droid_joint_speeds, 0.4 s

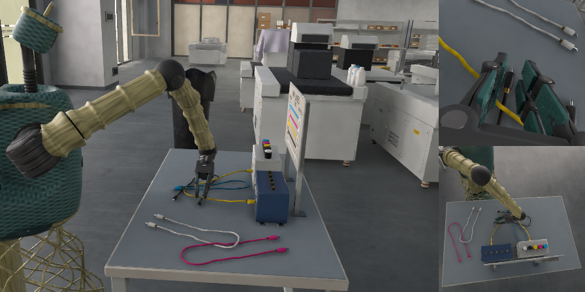R joints 120 -12 27 89 135 93 170, 664 -60 50, -34 -78 -53, -92 40 0, 23. Torso joints 586. Base. Camera 265 -1497 726, 30 91 -30, 95 -30 3

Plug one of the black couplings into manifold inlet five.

[-0.04, 0.01, -0.02, -0.03, 0.05, 0.00, 0.05, 0.80, 0.000, 0.000, 0.000, 0.000]
